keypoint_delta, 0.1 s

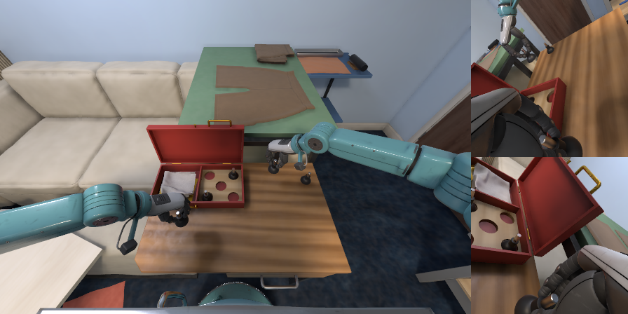R 150 525 411, 0 100 1, -72 0 69, 12, tips 15 30 124, 21 59 125, 4 55 125. L -175 527 204, -1 100 0, -79 -1 -62, 12, tips 16 -33 124, 22 -62 125, 4 -59 126. Base. Head 0 50. Camera 1351, 0 77 64, 100 0 0

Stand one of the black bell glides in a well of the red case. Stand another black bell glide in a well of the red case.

R463500479491500509509500491t501509498i500494498m500497499 L515498552509500509491500491t501490497i499506498m501505498
